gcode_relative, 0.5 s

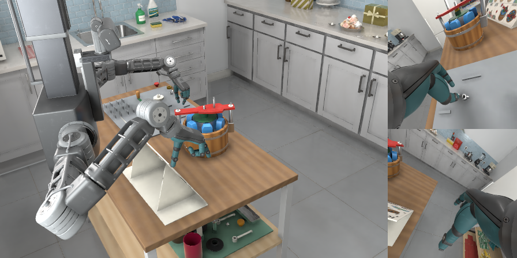R 399 -400 345, 0 0 -100, 98 18 0, 72, tips 15 -12 123, 16 105 124, 7 44 75, -10 40 66. L 494 540 71, -9 -9 -99, -63 78 -2, 10, tips 15 -29 124, 15 -64 125, 7 -44 74, -10 -40 66. Base. Camera 266 -1372 1035, 13 85 -51, 98 -18 -6

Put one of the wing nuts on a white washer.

T1 G91 G1 X0.0 Y0.0 Z0.0 A0.0 B0.0 C0.0 S71.4
T2 G91 G1 X1.2 Y-0.8 Z-5.8 A2.6 B-2.8 C-20.0 S10.1
